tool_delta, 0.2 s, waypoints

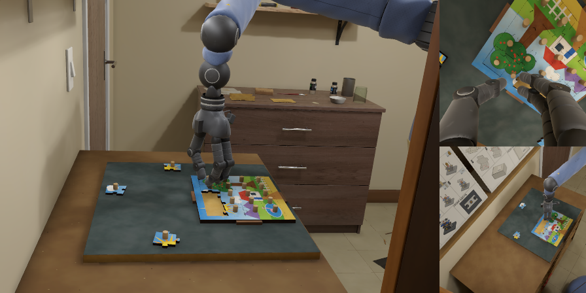R -1 442 1146, 0 100 -1, 70 0 -72, 22, tips 0 -23 177, 15 22 178, -15 21 178. Base. Camera 510, 2 30 95, 100 -7 0

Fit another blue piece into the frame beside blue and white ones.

R484488489500500499501t500499500i500500500m500501500 B500500500
